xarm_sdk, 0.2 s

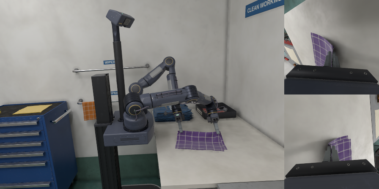R 607 -60 854, 9 -53 -84, -20 -84 51, 3. L 370 -2 853, 8 -53 -84, 20 84 -51, 3. Base. Camera 137 -1254 1420, -2 98 -22, 100 1 -7
right.set_servo_cartesian([607.2, -60.3, 853.5, 148.8, -10.4, -7.4])
right.set_gripper_position(22)
left.set_servo_cartesian([369.9, -2.5, 853.3, -148.9, 10.2, 172.5])
left.set_gripper_position(22)
base.move(0.0, 0.0, 0.0)

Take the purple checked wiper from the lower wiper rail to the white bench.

right.set_servo_cartesian([612.3, -39.9, 836.1, 147.2, -10.1, -7.1])
right.set_gripper_position(41)
left.set_servo_cartesian([375.0, 17.9, 836.8, -147.4, 10.0, 172.7])
left.set_gripper_position(40)
